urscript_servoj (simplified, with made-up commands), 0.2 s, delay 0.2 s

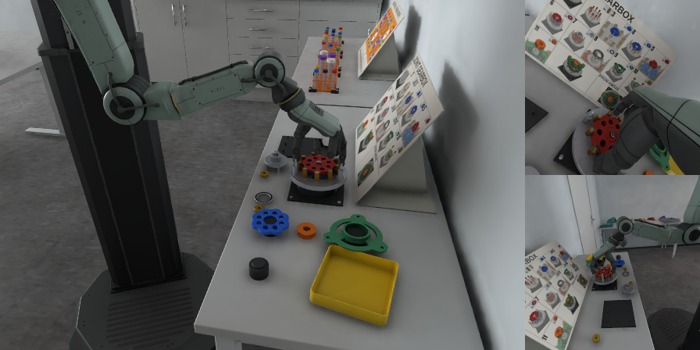R joints -73 6 102 -6 -72 9, 237 519 88, 0 0 -100, 44 90 0, 64, tips 20 0 149, 20 112 150, 8 52 90, -14 48 80. Torso joints 730. Base. Camera 1046 167 603, -81 20 -54, 25 97 -2
servoj([-1.2768, 0.1129, 1.7841, -0.0999, -1.2613, 0.1592])
rq_move(114)
set_thumb([0.020, 0.000, 0.149])
set_index([0.020, 0.112, 0.150])
set_middle([0.008, 0.052, 0.090])
set_ring([-0.014, 0.048, 0.080])
set_torso([0.730])
set_base([0.000, 0.000, 0.0000])

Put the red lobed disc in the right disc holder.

servoj([-1.2772, 0.1073, 1.7655, -0.1016, -1.2340, 0.1624])
rq_move(113)
set_thumb([0.020, -0.001, 0.149])
set_ring([-0.014, 0.049, 0.080])
set_base([0.000, 0.000, 0.0004])
